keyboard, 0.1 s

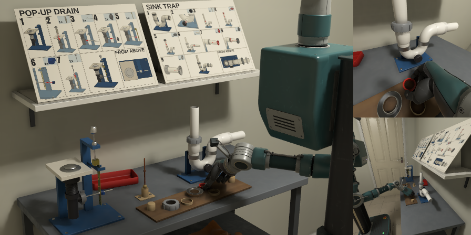R 107 734 1621, -58 81 7, 14 1 99, 22, tips 15 22 124, 15 74 126, 7 43 70, -10 40 63, -22 39 57. Base. Camera 757, 0 29 96, 100 0 0

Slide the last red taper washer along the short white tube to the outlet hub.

> x14
